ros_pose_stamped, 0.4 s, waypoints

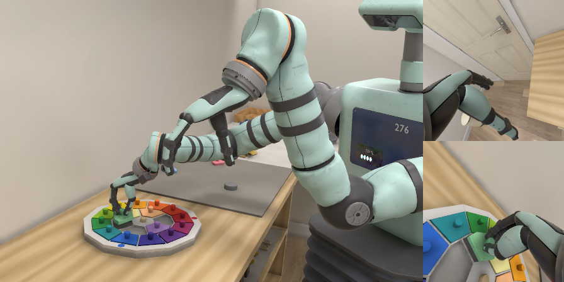R 529 -411 54, 0 0 -100, 63 -78 0, 6, tips 13 30 104, 20 49 105, 4 49 104. L 575 53 326, 0 0 -100, -100 0 0, 81, tips 13 10 103, 18 -89 104, 3 -89 105. Base. Camera 859 560 504, -49 -84 -24, -87 49 8
right_pose: {position: {x: 0.5287, y: -0.4109, z: 0.0542}, orientation: {x: -0.943, y: -0.331, z: 0.001, w: 0.002}}
right_gripper: {position: 0.0057}
right_thumb: {thumb_x: 0.0127, thumb_y: 0.0305, thumb_z: 0.1037}
right_index: {index_x: 0.0200, index_y: 0.0486, index_z: 0.1050}
right_middle: {middle_x: 0.0045, middle_y: 0.0490, middle_z: 0.1044}
left_pose: {position: {x: 0.5754, y: 0.0531, z: 0.3263}, orientation: {x: -0.707, y: 0.707, z: 0.001, w: 0.000}}
left_gripper: {position: 0.0806}
left_thumb: {thumb_x: 0.0127, thumb_y: 0.0103, thumb_z: 0.1033}
left_index: {index_x: 0.0178, index_y: -0.0890, index_z: 0.1043}
left_middle: {middle_x: 0.0034, middle_y: -0.0895, middle_z: 0.1053}
base: {forward: 0.0000, left: 0.0000, turn_left: 0.000}

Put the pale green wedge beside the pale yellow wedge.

right_pose: {position: {x: 0.5284, y: -0.4114, z: 0.0527}, orientation: {x: -0.944, y: -0.331, z: 0.001, w: 0.002}}
right_gripper: {position: 0.0000}
right_thumb: {thumb_x: 0.0128, thumb_y: 0.0375, thumb_z: 0.1017}
right_index: {index_x: 0.0190, index_y: 0.0436, index_z: 0.1030}
right_middle: {middle_x: 0.0055, middle_y: 0.0461, middle_z: 0.1034}
left_pose: {position: {x: 0.5755, y: 0.0532, z: 0.3262}, orientation: {x: -0.707, y: 0.707, z: 0.001, w: 0.000}}
